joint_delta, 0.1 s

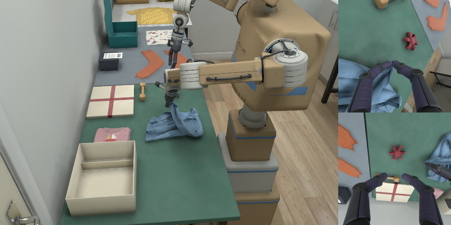R joints 111 50 -114 126 -70 -5 64, 367 -299 981, 21 5 -98, -17 98 1, 32, tips 0 -25 146, 0 24 146. L joints 81 -10 -121 67 -22 7 -127, 369 -148 865, 0 -62 -79, -50 -68 53, 1, tips 0 2 146, 0 -16 146. Torso joints 555. Base. Camera 393 1047 1694, -1 -80 -60, -100 2 -1

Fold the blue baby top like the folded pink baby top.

R500500500500500500500501t500500500i500500500 L498507508497491467530499t500494497i500509497 B500500500
